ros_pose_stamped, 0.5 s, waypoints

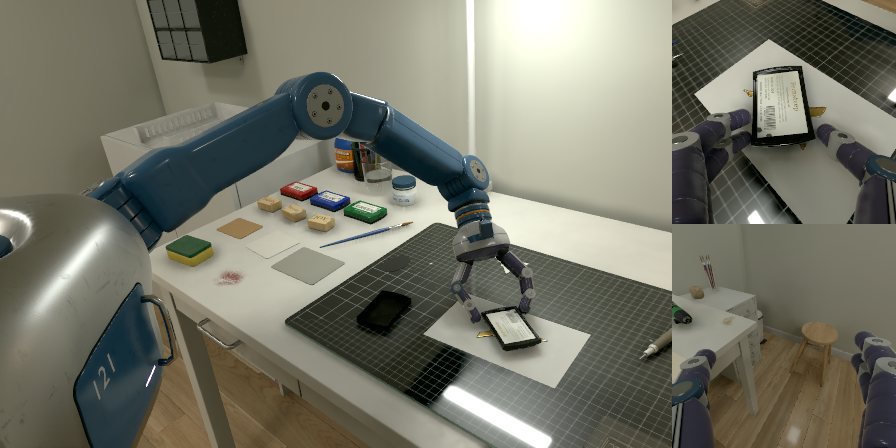R 595 -407 189, 91 -32 -27, -30 -95 10, 126, tips 0 -75 146, 12 74 147, -12 74 147. L 612 337 30, 10 -71 -69, -99 -2 -12, 62, tips 0 40 145, 12 -39 147, -12 -39 147. Camera 421 -389 579, -7 89 -45, 99 1 -12
right_pose: {position: {x: 0.5952, y: -0.4068, z: 0.1888}, orientation: {x: 0.792, y: -0.093, z: 0.589, w: 0.132}}
right_gripper: {position: 0.1261}
right_thumb: {thumb_x: 0.0000, thumb_y: -0.0749, thumb_z: 0.1456}
right_index: {index_x: 0.0115, index_y: 0.0736, index_z: 0.1467}
right_middle: {middle_x: -0.0115, middle_y: 0.0736, middle_z: 0.1467}
left_pose: {position: {x: 0.6118, y: 0.3375, z: 0.0303}, orientation: {x: 0.642, y: -0.659, z: 0.316, w: 0.232}}
left_gripper: {position: 0.0618}
left_thumb: {thumb_x: 0.0000, thumb_y: 0.0403, thumb_z: 0.1454}
left_index: {index_x: 0.0115, index_y: -0.0385, index_z: 0.1466}
left_middle: {middle_x: -0.0115, middle_y: -0.0387, middle_z: 0.1465}

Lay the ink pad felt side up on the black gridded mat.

right_pose: {position: {x: 0.5949, y: -0.4066, z: 0.1886}, orientation: {x: 0.792, y: -0.094, z: 0.589, w: 0.133}}
left_pose: {position: {x: 0.6125, y: 0.3367, z: 0.0346}, orientation: {x: 0.642, y: -0.659, z: 0.316, w: 0.232}}
left_gripper: {position: 0.0521}
left_thumb: {thumb_x: 0.0000, thumb_y: 0.0349, thumb_z: 0.1455}
left_index: {index_x: 0.0115, index_y: -0.0344, index_z: 0.1466}
left_middle: {middle_x: -0.0115, middle_y: -0.0340, middle_z: 0.1466}
